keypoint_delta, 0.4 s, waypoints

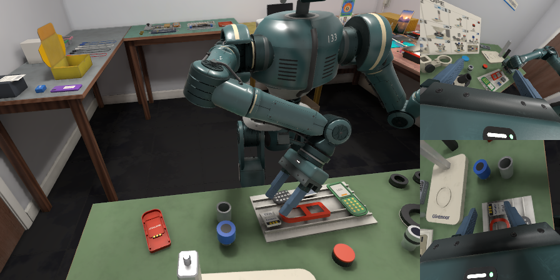R 136 487 423, -58 74 -33, -26 21 94, 60. L 554 275 563, -65 19 -74, -76 -25 60, 110. Base. Camera 567, -3 58 82, 100 5 0

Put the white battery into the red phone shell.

R481546498502506505512510506 L500500500 B500500500
